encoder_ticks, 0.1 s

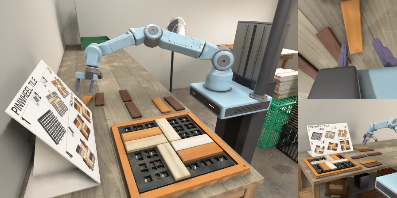R joints 30 70 49 52 -47 67 -86, 782 -85 920, 25 32 -91, 91 -39 12, 56. Torso joints 539. Base. Camera 777 847 1304, -29 -85 -44, -95 32 0
2384,2850,2608,2640,1512,2811,1069,56,539,0,0,2048

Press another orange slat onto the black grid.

2381,2851,2606,2639,1511,2808,1072,56,539,0,0,2048
